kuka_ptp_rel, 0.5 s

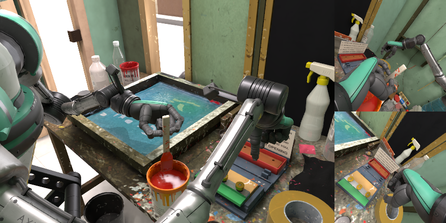R joints 59 38 -38 91 62 -75 -6, 599 -164 196, -1 1 -100, 78 62 0, 18, tips 15 23 124, 15 70 126, 6 43 74, -10 40 66, -22 39 59. L joints 16 27 -39 132 28 -40 78, 400 -93 240, -2 -95 -31, -100 3 -4, 4, tips 18 -33 107, 18 -60 108, 7 -45 62, -10 -43 56, -22 -42 51. Torso joints 223. Base. Camera 277 -567 597, 22 83 -51, 95 -30 -7

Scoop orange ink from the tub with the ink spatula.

L: PTP_REL {A1 1.93, A2 -0.32, A3 0.29, A4 1.43, A5 0.11, A6 -2.76, A7 1.71}
L: GRIP(0.0)
